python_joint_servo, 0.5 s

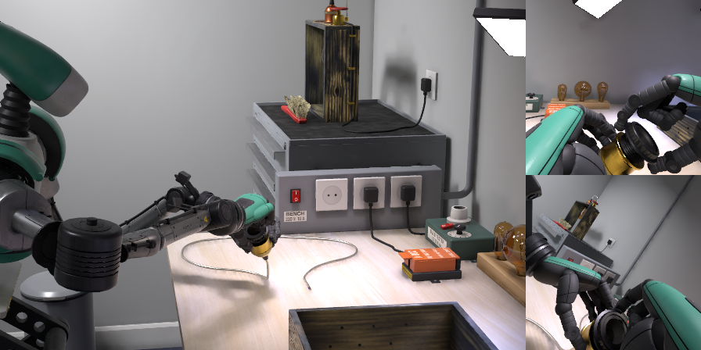R joints 95 61 -89 117 64 -12 25, 561 -33 918, 33 52 -79, 54 58 61, 30, tips 14 16 124, 15 77 125, 6 44 63, -10 42 56, -22 41 51. L joints 27 12 -19 118 32 -48 37, 573 -9 890, 27 -78 -57, -92 -4 -39, 40, tips 16 -19 124, 21 -73 125, 4 -75 125, -12 -68 122, -28 -70 109. Torso joints 153. Camera 309 -1719 1455, 15 96 -24, 99 -16 0
right.servo_j([1.661, 1.057, -1.550, 2.040, 1.122, -0.211, 0.433])
right.gripper.move(0.030)
right.move_thumb(0.014, 0.016, 0.124)
right.move_index(0.015, 0.077, 0.125)
right.move_middle(0.006, 0.044, 0.063)
right.move_ring(-0.010, 0.042, 0.056)
right.move_little(-0.022, 0.041, 0.051)
left.servo_j([0.471, 0.211, -0.338, 2.058, 0.555, -0.840, 0.645])
left.gripper.move(0.040)
left.move_thumb(0.016, -0.019, 0.124)
left.move_index(0.021, -0.073, 0.125)
left.move_middle(0.004, -0.075, 0.125)
left.move_ring(-0.012, -0.068, 0.122)
left.move_little(-0.028, -0.070, 0.109)
torso.move(0.153)

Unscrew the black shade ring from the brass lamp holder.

right.servo_j([1.663, 1.039, -1.545, 1.958, 2.015, -0.232, -0.616])
right.gripper.move(0.015)
right.move_thumb(0.015, 0.026, 0.123)
right.move_index(0.016, 0.066, 0.124)
right.move_middle(0.006, 0.045, 0.063)
right.move_little(-0.021, 0.041, 0.051)
left.servo_j([0.468, 0.211, -0.338, 2.054, 0.556, -0.837, 0.644])
left.gripper.move(0.025)
left.move_thumb(0.018, -0.039, 0.120)
left.move_index(0.021, -0.060, 0.122)
left.move_middle(0.004, -0.070, 0.124)
left.move_little(-0.028, -0.069, 0.109)
torso.move(0.154)
